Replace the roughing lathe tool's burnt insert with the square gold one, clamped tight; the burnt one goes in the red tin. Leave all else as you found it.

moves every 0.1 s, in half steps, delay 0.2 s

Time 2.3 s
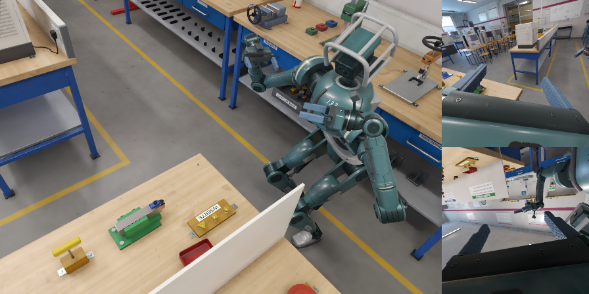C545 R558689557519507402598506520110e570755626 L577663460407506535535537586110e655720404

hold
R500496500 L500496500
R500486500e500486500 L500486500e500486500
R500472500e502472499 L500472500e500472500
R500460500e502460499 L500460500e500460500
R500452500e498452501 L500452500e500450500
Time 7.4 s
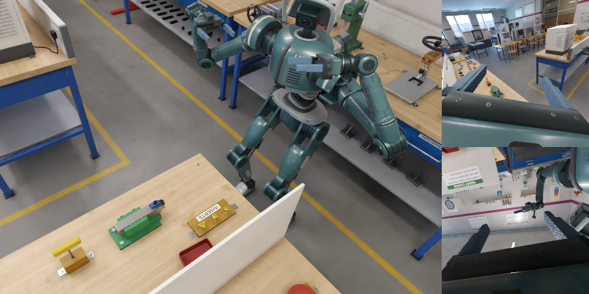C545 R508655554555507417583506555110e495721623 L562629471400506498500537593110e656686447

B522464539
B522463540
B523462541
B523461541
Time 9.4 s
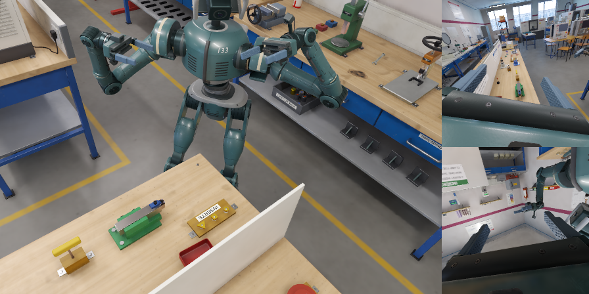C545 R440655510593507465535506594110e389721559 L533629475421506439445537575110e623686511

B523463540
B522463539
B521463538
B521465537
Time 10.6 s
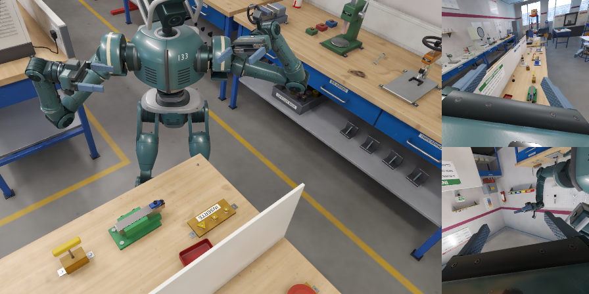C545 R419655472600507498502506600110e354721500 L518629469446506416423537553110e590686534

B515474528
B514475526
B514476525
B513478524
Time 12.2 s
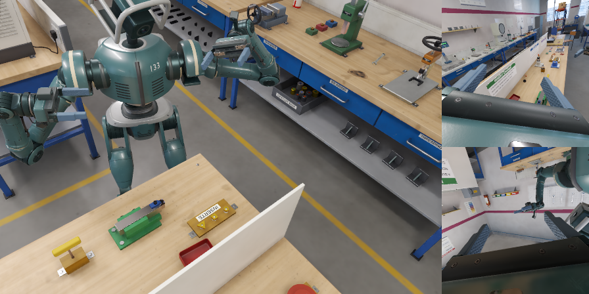C545 R412655441597507522478506597110e342721452 L508629463467506406413537533110e562686542

B501498502
hold
hold
hold
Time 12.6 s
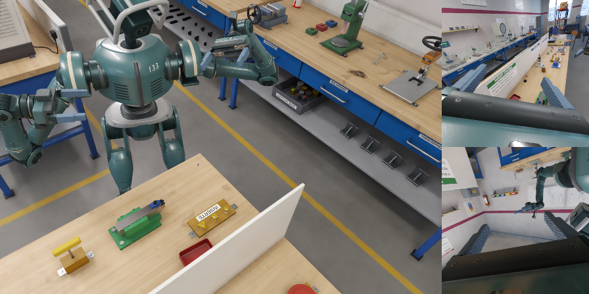C545 R412655440597507523477506597110e342721449 L508629462468506405413537532110e561686543

hold
R499506491507506503460 L496528493509500499460
R500512481513514506460 L493558485518500499460
R500518469519522507460 L489584478524500497460
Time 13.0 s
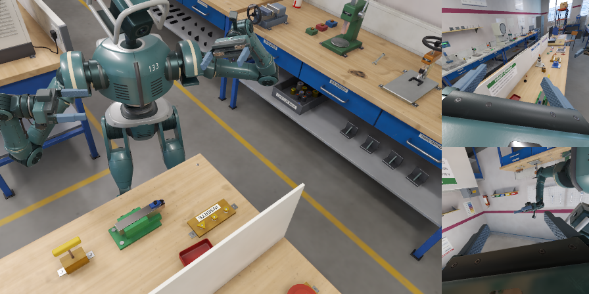C545 R412655440597507522477505597109e342721449 L508629462468507405413537532108e561686543

R500520465522526510464 L486600473528500497465
R499522463523528512500 L483610473533502496500
R499522463523528512500 L484610474535502495500
R497524464522526510500 L486608473533500496500
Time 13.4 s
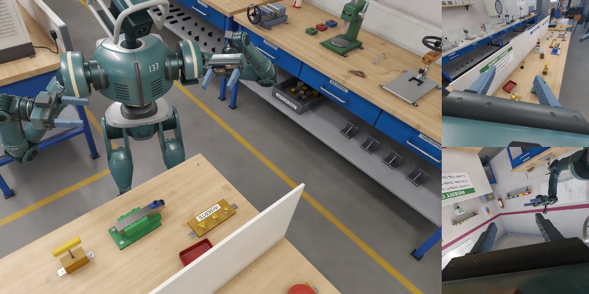C545 R412659433599512507494490599073e337720453 L506649457468525409414532539072e561688544

R497524464522526510500 L484608474533500496500
R499524463523528512500 L485610476533500496500
R497524464523528512500 L485608476533500496500
R497522464523526512500 L485608476534502498500
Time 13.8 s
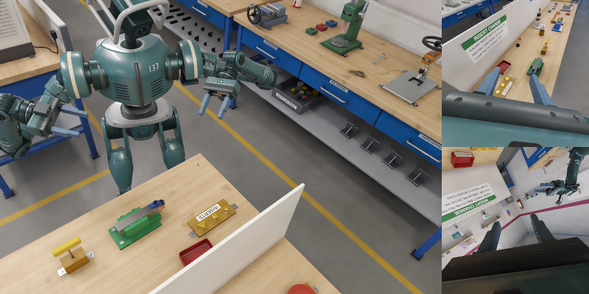C545 R411663427598518492513475596059e330718456 L503670452469546417415525546060e560691541

R497524464523526512500e482478501 L485608476533502496500
R495524465523528512500 L488606477533500496500
R496524467522528510500 L486604478533500496500
R495524465522528510500 L486604478533500496500
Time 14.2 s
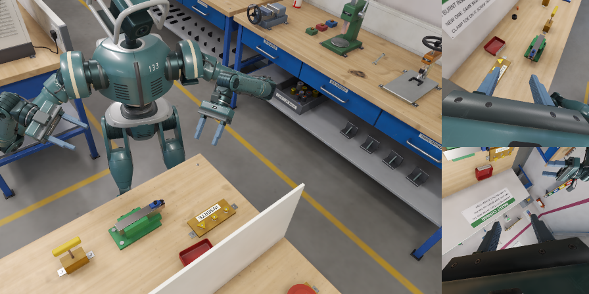C545 R411669418592531475537459584059e325713457 L499696446469567433416513552060e558697533

R495524465523528512500 L488598479530500496500
R494524466523526512500 L488578484524500497500
R495524468523526512500 L491554489516500500500
R495526468523528512500 L497528495509500499500
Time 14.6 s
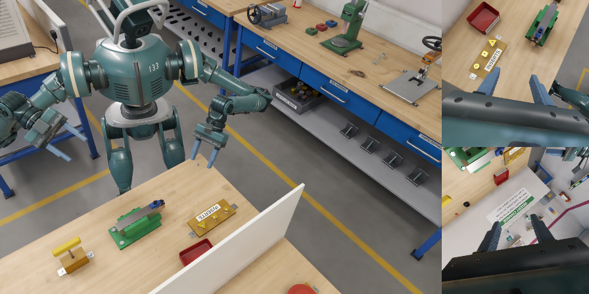C545 R410674410582544463556450566059e321706457 L496718441471582451416503554060e554705523

R495524468522528510500
R495524468522526510500
R493526469523526512500
R493526469523528512500
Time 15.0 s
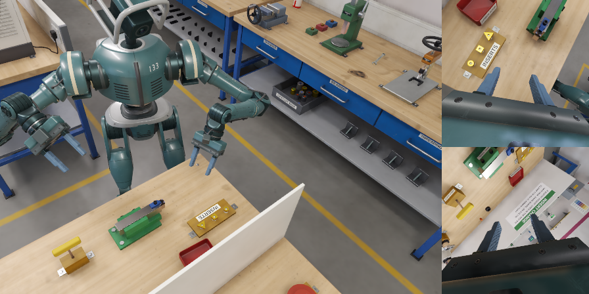C545 R408680403570557456572445543059e322701453 L496723440472585455416500554060e552708520

R494524471523528512500
R494524471523526512500 L500500500
R494524471523526512500
R494524471523528512500
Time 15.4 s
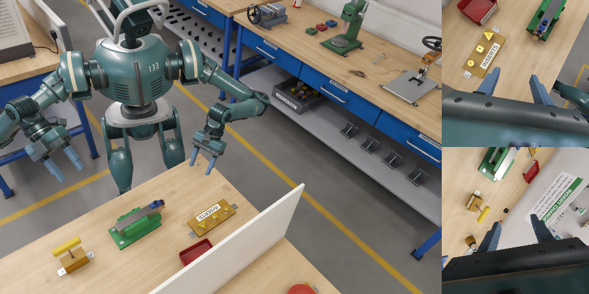C545 R407685397555570455582446517059e327698447 L496723440472585455416500554060e552707520

R494522471522528510500
R494522471522528510500
R495524473523526512500e532484476
R495524473523526512500e523470479
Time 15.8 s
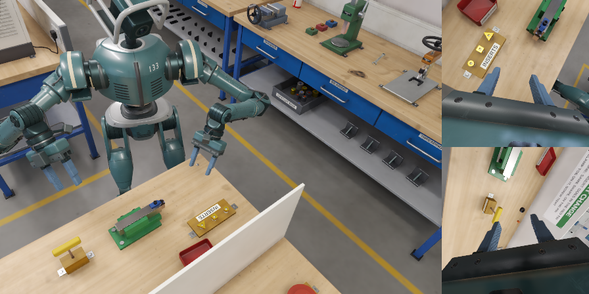C545 R406690390540582459587452490059e334696441 L496723440472585455416500554060e552707520

R493524474523528512500e516462483
R492524472523528512500e520466483
R493528469522526510500e523468484
R494534466522526510500e521464485
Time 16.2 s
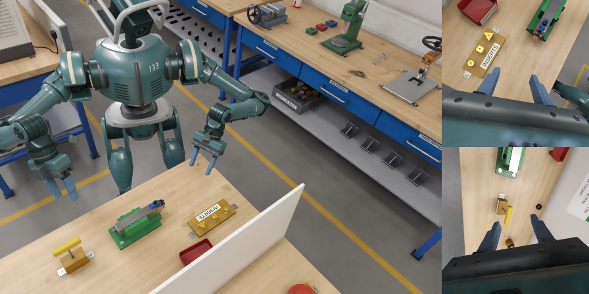C545 R404696384525591468586464464059e339690437 L496723440472585455416500554060e552707520

R493536462523528512500e530472484
R493540458522528513500
R495546456521526511500
R494552452522526510500
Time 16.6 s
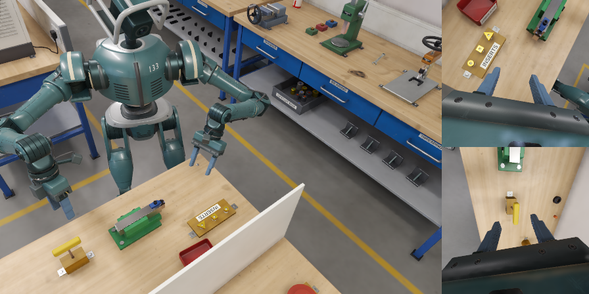C545 R403703377512597481579479442059e345683433 L496723440472585455416500554060e552708520

R494552452521526511500
R495544461517522508500
R497530472510514505500
R498514485505506504500
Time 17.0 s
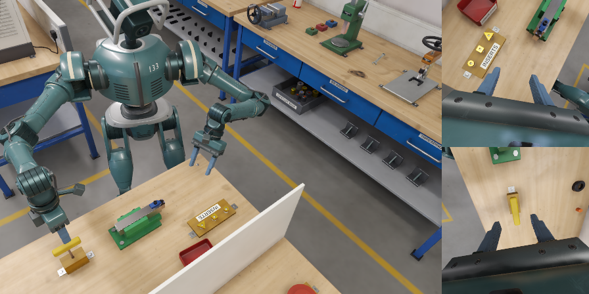C545 R402713368503600495568494427059e359682428 L496723440472585455416500554060e552708520

R500506496501502502500
R500500500
hold
R500502500500500500474
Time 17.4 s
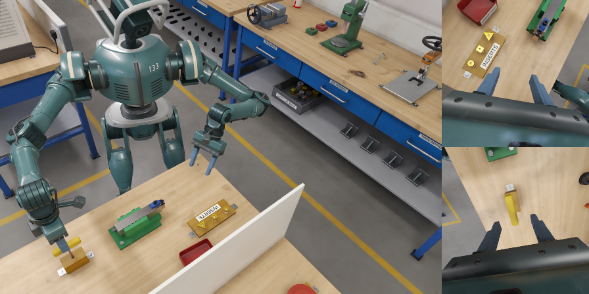C545 R401717364500600500563500423059e366680427 L496723440472585455416500554060e552708520

R500520504
R502540511
R500552512499502498500
R501558509
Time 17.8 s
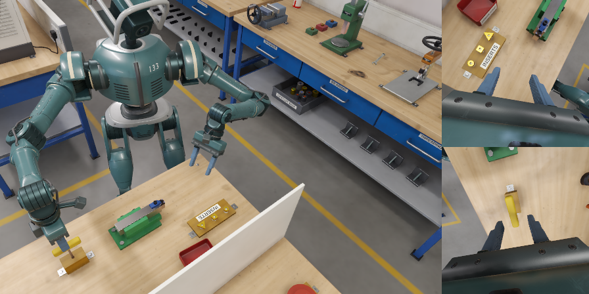C545 R401720365500600500563500423043e365681427 L496723440472585455416500554060e552708520

R500558504
R501554502
R500546500
R500538500
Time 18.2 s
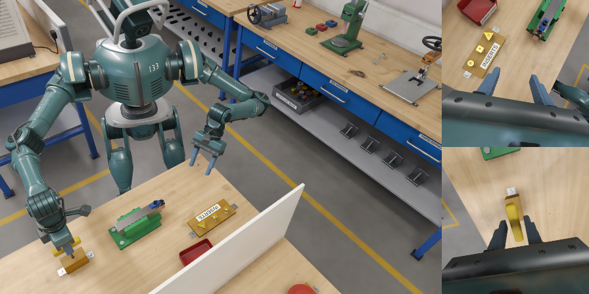C545 R401732366501600500563499422033e361688429 L496723440472585455416500554060e552708520

R500520500
hold
hold
R500500500500500500466
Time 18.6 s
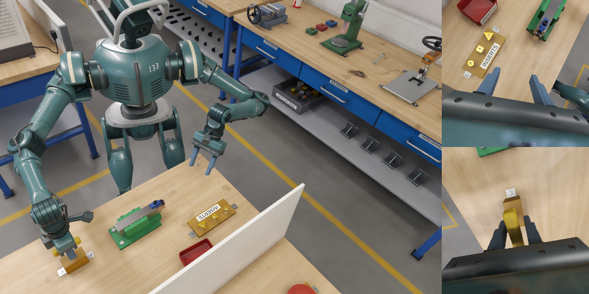C545 R401739366501600500563499422033e361692429 L496723440472585455416500554060e552708520

hold
hold
hold
hold
hold
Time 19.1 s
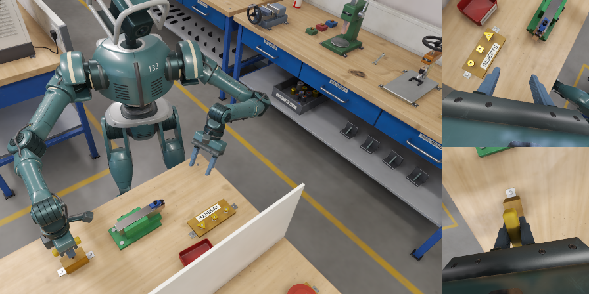C545 R401739366501600500563499422017e361692429 L496723440472585455416500554060e552708520

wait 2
R500476500
R500450500
R500434500
R501428502
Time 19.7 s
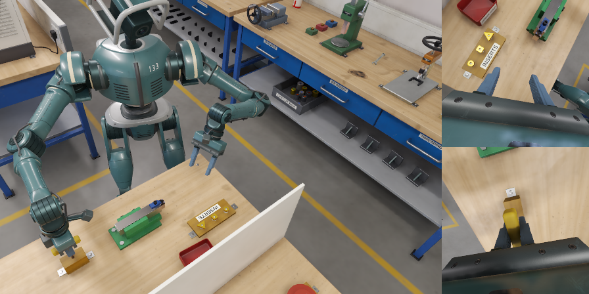C545 R401735366501600500563499422016e361691429 L496723440472585455416500554060e552708520

R506416506
R517410513
R541434533e507462496
R567468556e501470497
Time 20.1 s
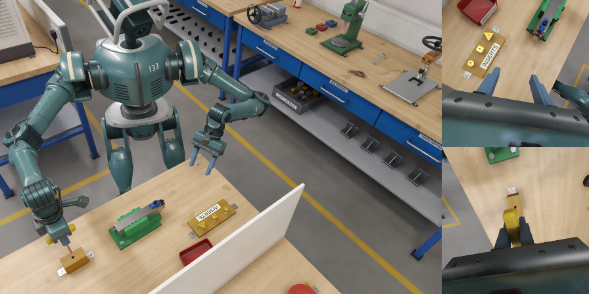C545 R402718367501600499562499422016e362684428 L496723440472585455416500554060e552708520

R580492566e503478498
R584500568e511478498 Le501496502
R586504572e521484496
R585504570e528490497
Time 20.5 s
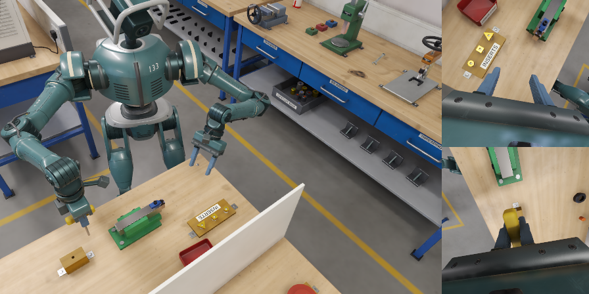C545 R414712377500600499563499422016e363677428 L496723440472585455416500554060e552708520

R585504570
R584502568e545484496
R584502568
R582500569501500502500
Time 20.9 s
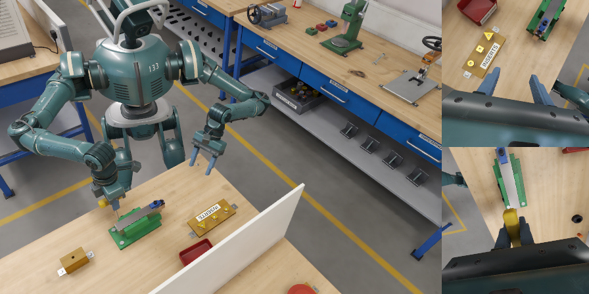C545 R435712394500600499563499422016e369675427 L496723440472585455416500554060e552707520

R581504568
R579502564
R563502550
R542500535
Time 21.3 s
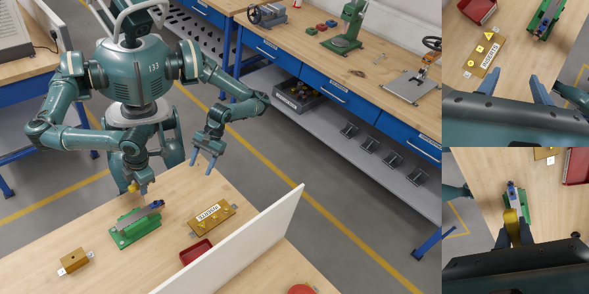C545 R453713409499600500563500422016e381673427 L496723440472585455416500554060e552707520

R522500517
hold
R500500500
hold
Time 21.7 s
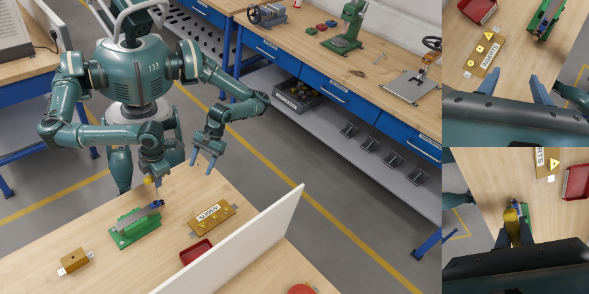C545 R462713415499600500563500422016e389672428 L496723440472585455416500554060e552707520

R497502499
R491508494502498499500
R487516489
R489520490
R494518494
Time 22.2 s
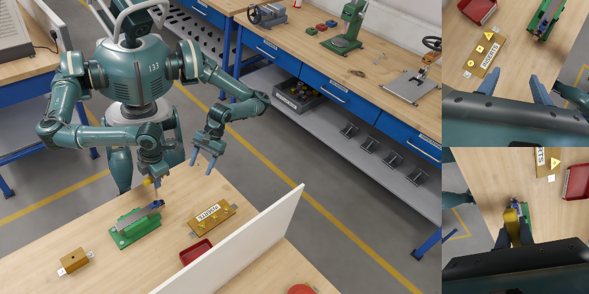C545 R460714414500600500563500422016e389673428 L496723440472585455416500554060e552707520

R496514498
R499512498499500498500
R500512500
R500510500500498500500
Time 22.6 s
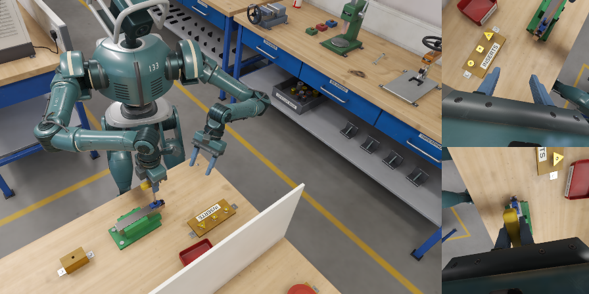C545 R459718413500600500563500423016e387675427 L496723440472585455416500554060e552707520

R500506500500486500500
R500506500500476500500
R500506500500482500500
hold
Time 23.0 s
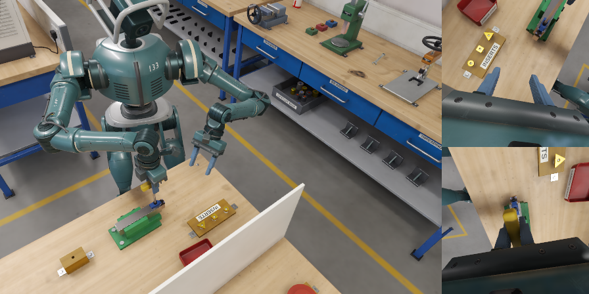C545 R459719413501600500568500427016e386676427 L496723440472585455416500554060e552707520

hold
R500504500500484500500
R500502500500464500500
R500500500500432500500
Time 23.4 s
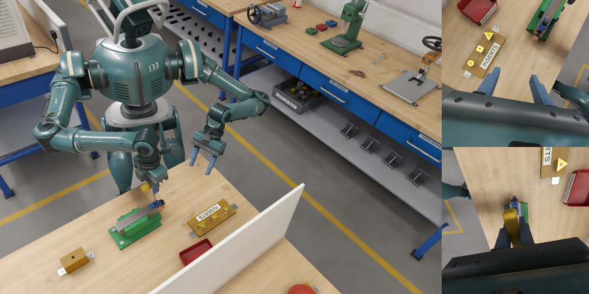C545 R459719413501600500573500431016e386676427 L496723440472585455416500554060e552707520

R500500500500404500500
R500500500500394500500
R500500500500392500500
R500500500498390501500
